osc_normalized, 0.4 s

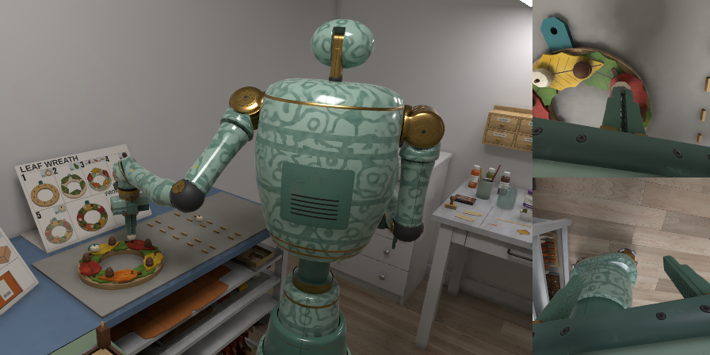R 362 -196 789, 0 0 -100, 0 -100 0, 110. L -40 602 883, 0 0 -100, 69 -73 0, 4. Base. Camera -1131 -106 1530, 92 22 -33, 25 -97 6

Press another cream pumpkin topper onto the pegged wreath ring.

[0.000, 0.000, 0.000, 0.000, 0.000, 0.000, -1.00, 0.001, 0.001, -0.062, 0.000, 0.000, 0.000, 0.98, 0.000, 0.000, 0.000]
